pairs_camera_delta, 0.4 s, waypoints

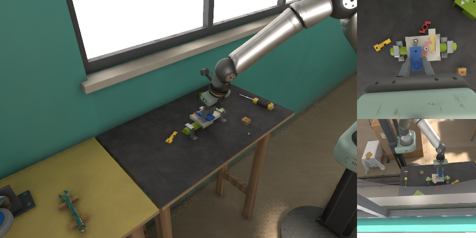R 115 -22 985, -19 62 76, 76 -40 51, 31. Camera 1513, -3 -81 -58

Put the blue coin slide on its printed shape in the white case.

position x=+0 y=+3 z=+2 rotation rx=+0.0 ry=-0.2 rz=-0.1 grip=-10
